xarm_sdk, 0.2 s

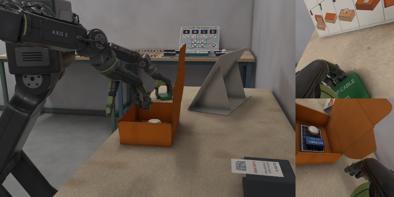R 313 -278 176, 0 0 -100, 82 57 0, 96, tips 15 -10 124, 21 103 125, 4 104 125, -13 105 122, -28 104 103. L 489 489 15, 1 0 -100, -98 -19 -1, 53, tips 15 -11 124, 21 -80 125, 4 -79 125, -13 -78 122, -27 -79 109. Base. Camera 350 -1156 434, 3 97 -25, 100 -4 -2
right.set_servo_cartesian([312.7, -278.1, 176.4, -179.9, 0.2, 124.7])
right.set_gripper_position(850)
right.move_thumb(15.2, -10.5, 123.6)
right.move_index(21.0, 102.8, 125.2)
right.move_middle(3.7, 104.3, 125.3)
right.move_ring(-12.8, 105.3, 122.1)
right.move_little(-28.4, 103.9, 102.5)
left.set_servo_cartesian([489.3, 489.1, 14.5, -179.7, -0.2, -79.1])
left.set_gripper_position(468)
left.move_thumb(15.1, -11.4, 124.4)
left.move_index(21.3, -79.6, 125.4)
left.move_middle(4.0, -78.9, 125.3)
left.move_ring(-12.8, -77.8, 121.7)
left.move_little(-27.3, -78.8, 109.2)
base.move(0.0, 0.0, 0.0)

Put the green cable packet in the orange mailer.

right.set_servo_cartesian([313.1, -277.9, 176.4, -180.0, 0.2, 124.7])
right.move_thumb(15.2, -10.9, 123.6)
right.move_index(21.1, 104.7, 125.0)
right.move_middle(3.7, 104.5, 125.3)
right.move_ring(-12.7, 105.4, 122.1)
right.move_little(-28.5, 104.1, 102.6)
left.set_servo_cartesian([489.7, 489.5, 13.0, -179.6, -0.3, -79.1])
left.set_gripper_position(309)
left.move_thumb(17.1, -46.4, 116.4)
left.move_index(20.3, -63.6, 122.4)
left.move_middle(4.0, -71.9, 123.3)
left.move_ring(-12.8, -73.8, 120.7)
left.move_little(-28.4, -78.3, 109.2)
